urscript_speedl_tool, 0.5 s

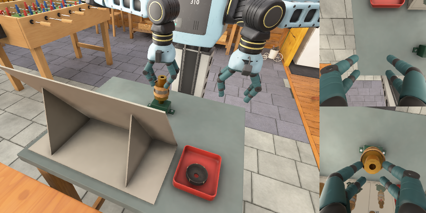R 13 316 530, 0 100 1, 97 0 -25, 38, tips 19 -27 131, 19 27 131, -19 23 130, -19 -23 130. L 241 305 456, 0 100 0, -93 0 37, 56, tips 19 36 131, 19 -37 131, -19 -36 131, -19 37 131. Base. Camera 458, 2 63 78, 100 -3 0

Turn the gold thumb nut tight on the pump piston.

speedl(in_tool([0.022, 0.035, 0.002, -0.01, 0.01, -2.23]), a=5) # right
rq_move(169) # right
set_thumb([0.000, 0.000, 0.000]) # right
set_index([0.000, 0.000, 0.000]) # right
set_middle([0.000, 0.004, 0.001]) # right
set_ring([0.000, -0.002, 0.000]) # right
speedl(in_tool([0.000, 0.000, 0.000, 0.00, 0.00, 0.00]), a=5) # left
rq_move(125) # left
set_thumb([0.000, 0.000, 0.000]) # left
set_index([0.000, 0.000, 0.000]) # left
set_middle([0.000, 0.000, 0.000]) # left
set_ring([0.000, 0.000, 0.000]) # left
set_base([0.000, 0.000, 0.000])
